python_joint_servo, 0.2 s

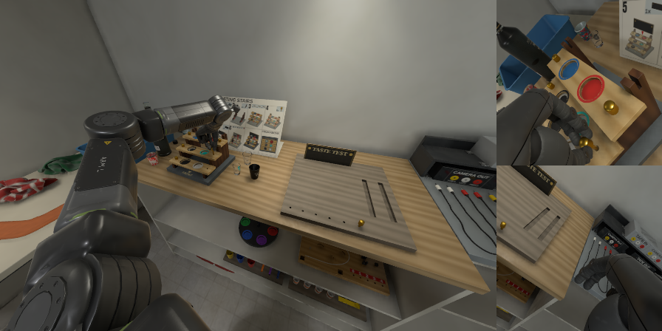R joints 125 82 -96 127 88 -72 32, 400 -299 234, 9 2 -100, 96 26 9, 72, tips 15 3 125, 24 90 126, 6 90 125, -10 40 66, -21 39 59. L joints 118 63 -120 74 66 -89 95, 501 589 137, 0 0 -100, -7 -100 0, 6, tips 15 -35 124, 24 -55 126, 6 -55 125, -10 -43 56, -22 -42 51. Torso joints 287. Base. Head 37 34. Camera 84 54 513, 63 50 -59, 60 -80 -3
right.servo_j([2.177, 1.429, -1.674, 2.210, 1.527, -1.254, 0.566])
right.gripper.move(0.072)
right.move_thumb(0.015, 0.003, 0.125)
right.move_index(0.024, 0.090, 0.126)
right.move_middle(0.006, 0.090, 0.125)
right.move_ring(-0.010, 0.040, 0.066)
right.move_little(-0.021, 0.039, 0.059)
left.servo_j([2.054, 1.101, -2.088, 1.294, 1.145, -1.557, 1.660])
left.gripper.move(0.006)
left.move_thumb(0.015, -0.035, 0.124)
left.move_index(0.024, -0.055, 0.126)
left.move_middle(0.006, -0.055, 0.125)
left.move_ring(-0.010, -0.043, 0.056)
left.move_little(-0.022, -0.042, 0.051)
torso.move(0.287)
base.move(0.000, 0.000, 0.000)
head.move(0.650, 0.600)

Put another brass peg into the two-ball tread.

right.move_ring(-0.010, 0.041, 0.065)
right.move_little(-0.022, 0.039, 0.059)
left.servo_j([2.049, 1.101, -2.088, 1.295, 1.144, -1.554, 1.663])
left.gripper.move(0.000)
left.move_thumb(0.018, -0.049, 0.120)
left.move_index(0.021, -0.043, 0.121)
left.move_middle(0.006, -0.052, 0.123)
left.move_little(-0.021, -0.042, 0.051)
